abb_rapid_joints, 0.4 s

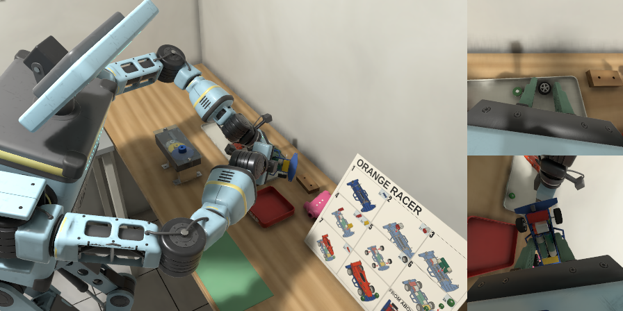R joints 99 2 -84 72 -111 36 -85, 590 195 158, 35 74 -57, 23 53 82, 39. L joints 104 56 -111 93 -154 46 90, 631 393 25, 70 17 -69, 23 -97 0, 32. Torso joints 431. Base. Camera 517 -883 1039, -3 78 -62, 100 2 -2
T_ROB_R: MoveAbsJ [99.0,2.4,-83.7,72.0,-111.1,35.7,-84.8], vmax, fine, tool0;
T_ROB_R: g_MoveTo 38.8;
T_ROB_L: MoveAbsJ [104.4,55.6,-111.3,93.4,-153.7,45.7,89.6], vmax, fine, tool0;
T_ROB_L: g_MoveTo 32.4;
Set_torso [431.0];
Set_base [0.0,0.0,0.0];

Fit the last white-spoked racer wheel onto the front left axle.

T_ROB_R: MoveAbsJ [99.0,2.4,-83.7,72.0,-111.1,35.7,-84.7], vmax, fine, tool0;
T_ROB_R: g_MoveTo 29.3;
T_ROB_L: MoveAbsJ [103.6,55.1,-111.1,92.7,-154.4,45.3,90.1], vmax, fine, tool0;
